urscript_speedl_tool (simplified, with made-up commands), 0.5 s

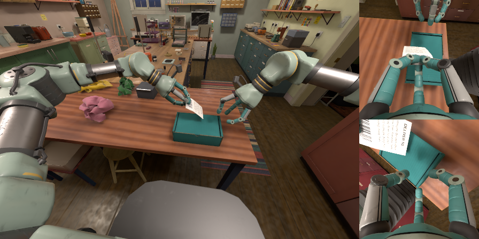R 196 332 388, -49 87 7, 86 50 -12, 48, tips 0 -32 147, 27 16 147, -28 16 146. L 33 300 437, 78 62 -6, 25 -41 -88, 0, tips 0 8 146, 7 -1 145, -6 -5 146. Base. Camera 470, 0 68 73, 100 0 0

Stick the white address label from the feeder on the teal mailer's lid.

right: speedl(in_tool([0.000, 0.001, -0.001, 0.00, 0.00, 0.00]), a=5)
right: rq_move(169)
right: set_thumb([0.000, 0.000, 0.000])
right: set_index([0.000, 0.000, 0.000])
right: set_middle([0.000, 0.000, 0.000])
left: speedl(in_tool([0.021, 0.050, 0.049, -0.18, -0.15, 0.14]), a=5)
left: rq_move(255)
left: set_thumb([0.000, 0.000, 0.000])
left: set_index([0.000, 0.000, 0.000])
left: set_middle([0.000, 0.000, 0.000])
set_base([0.000, 0.000, 0.000])
